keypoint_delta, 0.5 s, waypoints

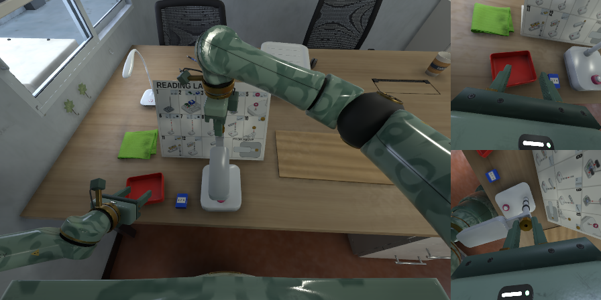R -16 396 366, -1 100 0, 15 0 99, 24. L -271 568 251, 15 64 75, 98 -1 -19, 59. Base. Head 0 54. Camera 679, 0 81 59, 100 0 0

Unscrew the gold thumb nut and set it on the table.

R500497500511501522492501475 L500500500 B500500500 E501500
